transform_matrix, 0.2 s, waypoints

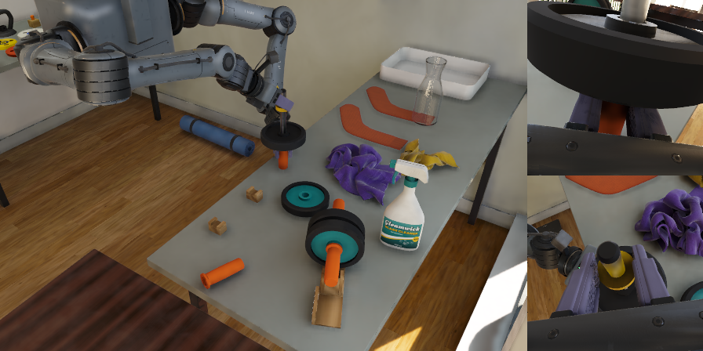R 443 174 221, 20 74 -64, 96 -26 0, 37. L 449 169 60, 64 -77 0, -77 -64 0, 27. Base. Camera 1099 -796 826, -49 64 -59, 81 59 -3
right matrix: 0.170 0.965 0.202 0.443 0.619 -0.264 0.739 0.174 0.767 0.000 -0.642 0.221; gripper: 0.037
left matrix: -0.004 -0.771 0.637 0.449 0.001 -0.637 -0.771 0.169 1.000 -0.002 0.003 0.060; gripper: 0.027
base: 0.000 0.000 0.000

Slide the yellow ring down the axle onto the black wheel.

right matrix: 0.170 0.964 0.203 0.443 0.619 -0.265 0.739 0.174 0.767 0.000 -0.642 0.179; gripper: 0.027
left matrix: -0.003 -0.771 0.637 0.449 0.002 -0.637 -0.771 0.169 1.000 -0.001 0.004 0.061; gripper: 0.001
